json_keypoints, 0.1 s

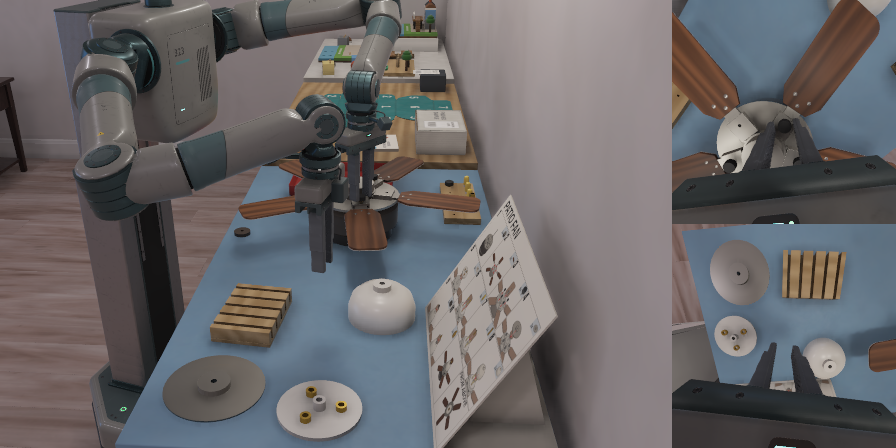R 604 -401 197, 0 0 -100, -4 100 0, 28. L 531 46 139, 0 0 -100, -42 -91 0, 33. Base. Camera 994 -1384 771, -31 85 -43, 94 34 -1
{"right": {"points": [604.7, -400.5, 317.2, 605.1, -424.5, 197.2, 603.5, -376.6, 197.2]}, "left": {"points": [531.6, 45.9, 258.9, 520.2, 21.7, 139.0, 542.6, 70.2, 138.9]}, "base": [0.0, 0.0, 0.000]}

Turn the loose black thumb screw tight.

{"right": {"points": [604.7, -400.5, 317.4, 605.3, -424.4, 197.4, 603.6, -376.5, 197.4]}, "left": {"points": [531.9, 45.9, 259.2, 526.3, 37.3, 139.2, 536.8, 54.9, 139.2]}, "base": [0.1, 0.0, 0.000]}
